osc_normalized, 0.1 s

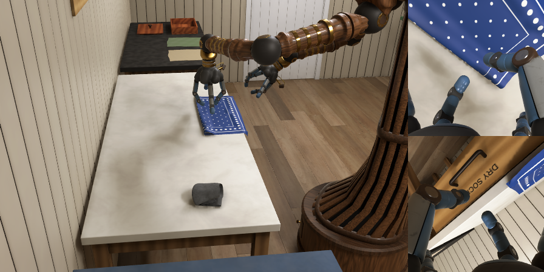R 704 -93 820, 62 44 -65, 53 37 76, 36, tips 0 -28 179, 146 0 157, 0 28 179, -146 0 158. L 719 366 905, -1 0 -100, -82 -57 1, 40, tips 0 30 179, 146 0 158, 0 -30 179, -143 0 160. Base. Camera -151 1955 1689, 43 -77 -47, -87 -49 0

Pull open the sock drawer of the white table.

[0.024, 0.011, -0.138, 0.000, 0.000, 0.000, 0.63, 0.000, 0.000, 0.000, 0.000, 0.000, 0.000, 0.000, 0.000, 0.000, 0.000, 0.000, 0.000, 0.094, -0.056, -0.023, 0.000, 0.000, 0.000, 0.59, 0.000, 0.000, 0.000, 0.000, 0.000, 0.000, 0.000, 0.000, 0.000, 0.000, 0.000, 0.000, 0.000, 0.000, 0.000]
